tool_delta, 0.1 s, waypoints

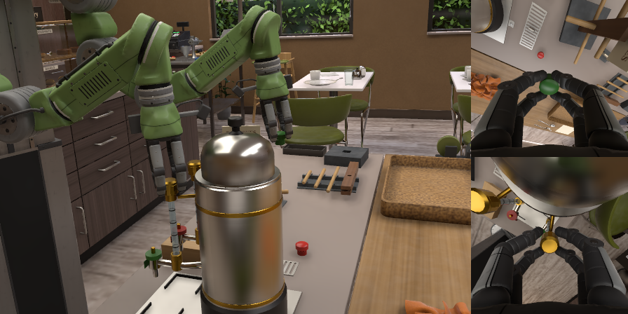R -135 297 820, 5 100 1, 27 -1 -96, 17, tips 19 -17 147, 18 16 147, -18 16 147, -18 -16 147. L 90 290 1109, 14 99 2, -12 0 99, 6, tips 19 10 145, 18 -12 145, -18 -11 146, -18 9 146. Base. Camera 1331, -1 29 96, 100 5 0

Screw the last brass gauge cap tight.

R501500495500500500508t499496500i500505500m500505500r500495500 L504497498500500500494t499491496i502514494m502513495r502486494 B500500500
